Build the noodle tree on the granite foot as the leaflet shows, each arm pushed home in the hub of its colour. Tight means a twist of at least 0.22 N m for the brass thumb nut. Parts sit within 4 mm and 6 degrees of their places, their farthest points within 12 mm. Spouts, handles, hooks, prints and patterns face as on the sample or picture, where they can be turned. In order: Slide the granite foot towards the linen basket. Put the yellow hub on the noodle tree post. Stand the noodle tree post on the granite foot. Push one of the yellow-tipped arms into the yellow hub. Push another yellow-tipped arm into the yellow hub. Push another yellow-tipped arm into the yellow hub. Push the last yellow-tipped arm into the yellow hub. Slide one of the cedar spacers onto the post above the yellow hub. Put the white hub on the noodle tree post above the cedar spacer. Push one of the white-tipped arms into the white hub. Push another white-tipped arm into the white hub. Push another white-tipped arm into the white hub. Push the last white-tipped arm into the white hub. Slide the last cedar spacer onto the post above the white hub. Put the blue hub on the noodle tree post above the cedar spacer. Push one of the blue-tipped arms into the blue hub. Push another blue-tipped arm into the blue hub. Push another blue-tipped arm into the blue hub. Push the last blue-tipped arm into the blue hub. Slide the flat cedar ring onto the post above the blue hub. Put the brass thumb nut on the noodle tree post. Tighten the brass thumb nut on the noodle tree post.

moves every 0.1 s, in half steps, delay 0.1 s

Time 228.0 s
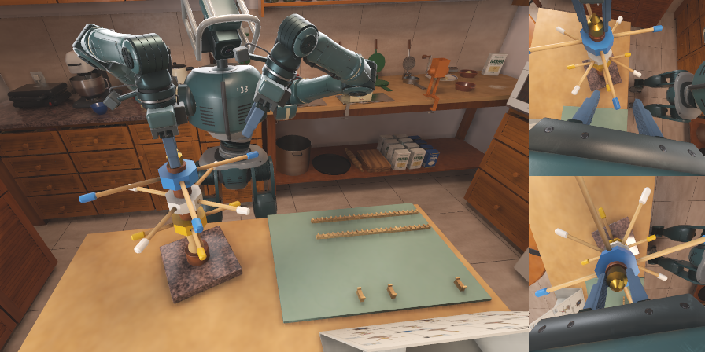C534 R450575381502600500480501598034e399526436 L491566398451587502504500600058e566551444

R500500500500616500500
R501500501500594500500
R500500500500566500500
R500498500500534500500
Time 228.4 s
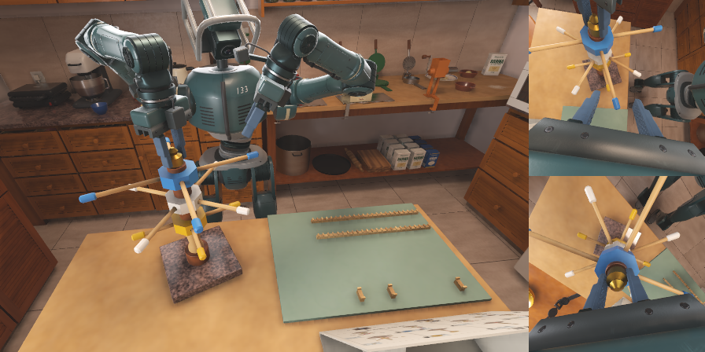C534 R451575381502600498555501583034e401523438 L491566398451587502504500600058e565551444

hold
hold
R500498500500500500514
hold
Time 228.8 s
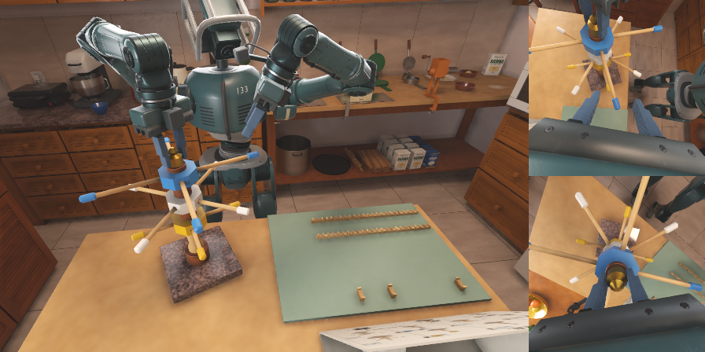C534 R451575381502600498560501580034e401523439 L491566398451587502504500600058e565551444

hold
hold
R500502500501494501500
R500502500500472500500
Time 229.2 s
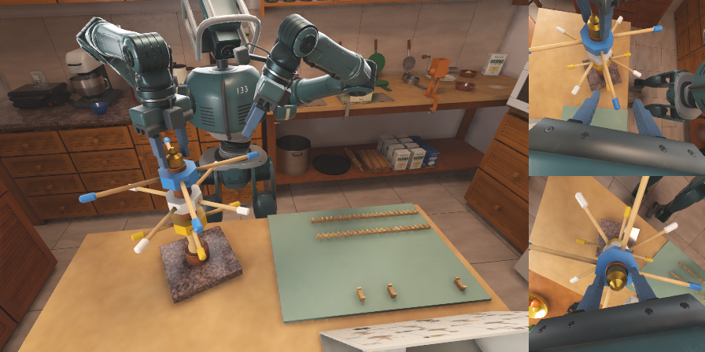C534 R451575381502600498559501580048e401523439 L491566398451587502504500600058e565551444

R500500500500444500500
R499500501500414500500
R500500500500392500500
R500502500500382500500
